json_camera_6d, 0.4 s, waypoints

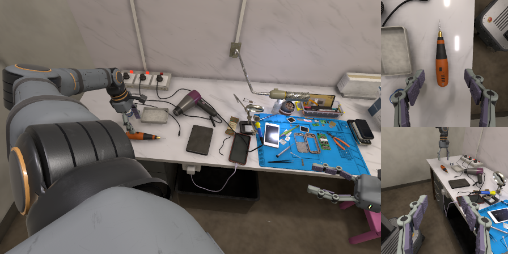R 355 146 594, -84 -18 51, 48 -68 55, 65. L -236 -16 892, 18 67 72, -12 74 -66, 75. Camera 804, 0 -62 -79
{"right": {"position": [0.355, 0.146, 0.594], "rotation": [-0.255, -0.707, -0.660, 0.480, -0.685, 0.548], "gripper": 0.065}, "left": {"position": [-0.236, -0.016, 0.892], "rotation": [0.976, -0.038, -0.215, -0.118, 0.738, -0.665], "gripper": 0.075}}

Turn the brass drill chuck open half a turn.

{"done": true}
